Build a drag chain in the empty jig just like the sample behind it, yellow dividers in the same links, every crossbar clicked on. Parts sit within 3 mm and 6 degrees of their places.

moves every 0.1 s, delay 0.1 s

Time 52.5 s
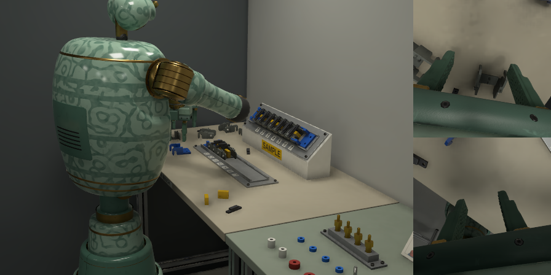C516 R468663793500600499596499470045e518618748 L474665858501600500405501468076e401602850

R455510542502529500500 L477506525500501501500
R462511535502524500500 L487506514
R474510524501516501500
R485508513501509501500
R494504505
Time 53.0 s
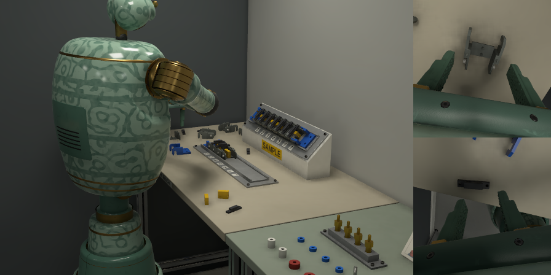C516 R449668811500600499576499435045e497618759 L465668868500600500405500469076e396602850

hold
R500499500501501501500
hold
R500500500500500500500
hold
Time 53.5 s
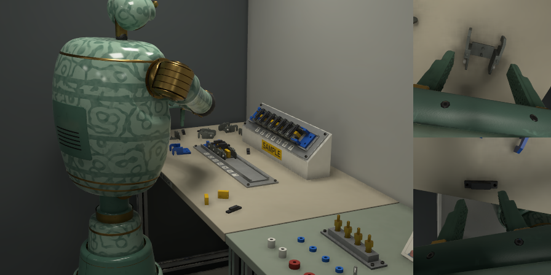C516 R448669812500600500574500433045e497618758 L465668867500600500405500469076e396602850

hold
R510496507
R521494515
R527498518 L500500500
R526504517
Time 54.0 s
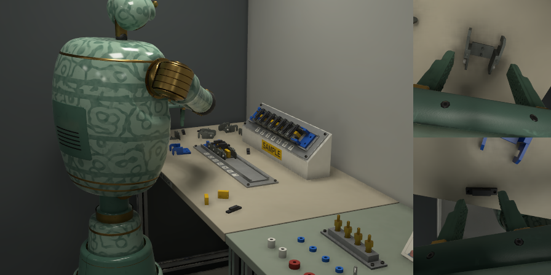C516 R454668816500600499574500433045e498617759 L465668867500600500405500469076e396602850

R517504511
hold
hold
hold
R489496493501508500500
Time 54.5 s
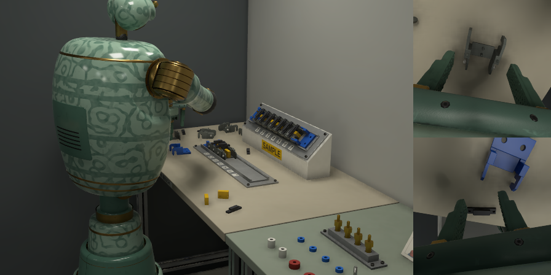C516 R460669820500600500574500433045e499616759 L465668867500600500405500469076e396602850

R479494486501515500500
R474498483500518500500
R475504484499517500500
R484504490499511500500
R494501496500504500500
